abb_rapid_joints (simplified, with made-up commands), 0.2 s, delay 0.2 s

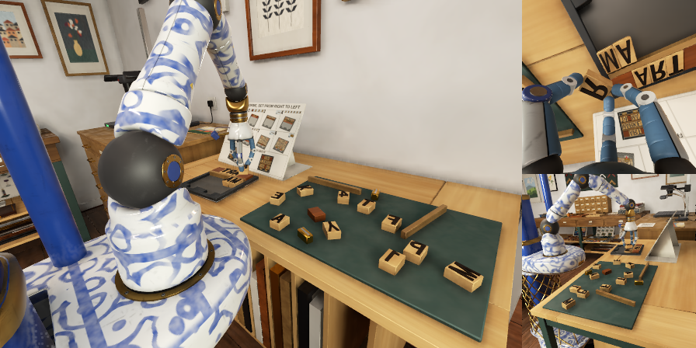R joints -30 37 9 90 -6 53 -3, 475 303 89, 0 1 -100, 72 70 0, 35, tips 0 -50 146, 11 7 148, -12 7 148. Torso joints 498. Base. Camera -40 -371 372, 62 70 -36, 73 -68 -7
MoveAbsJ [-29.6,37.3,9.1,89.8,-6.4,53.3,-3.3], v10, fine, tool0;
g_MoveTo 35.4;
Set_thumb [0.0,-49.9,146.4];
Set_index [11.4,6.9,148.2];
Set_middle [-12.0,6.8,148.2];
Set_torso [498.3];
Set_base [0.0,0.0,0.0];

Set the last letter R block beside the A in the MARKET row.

MoveAbsJ [-41.9,42.3,2.3,82.6,-1.6,54.5,30.6], v300, fine, tool0;
g_MoveTo 20.6;
Set_thumb [0.0,-45.0,146.7];
Set_index [10.6,2.7,147.0];
Set_middle [-11.5,3.8,147.0];
Set_base [0.1,-0.1,0.0];
